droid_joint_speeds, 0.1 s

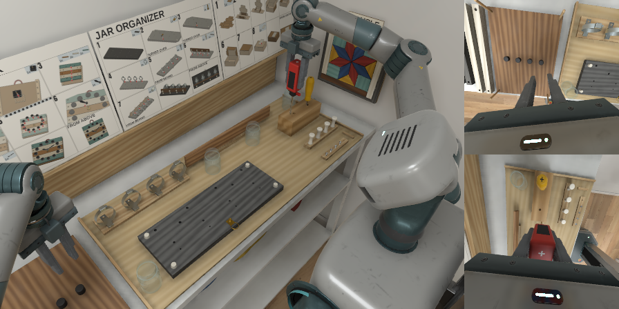R joints 112 59 -94 81 -81 106 -66, 616 -490 247, 0 0 -100, -100 2 0, 42. L joints 101 61 -84 103 99 -104 58, 563 400 187, 0 0 -100, 26 -97 -1, 31. Torso joints 619. Base. Camera 13 413 887, 52 -51 -68, -70 -71 0

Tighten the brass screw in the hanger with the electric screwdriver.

[-0.03, -0.07, 0.10, 0.61, 0.17, -0.08, 0.70, 0.99, 0.00, 0.00, 0.00, 0.00, 0.00, 0.00, 0.00, 0.76, 0.000, 0.000, 0.000, 0.00]
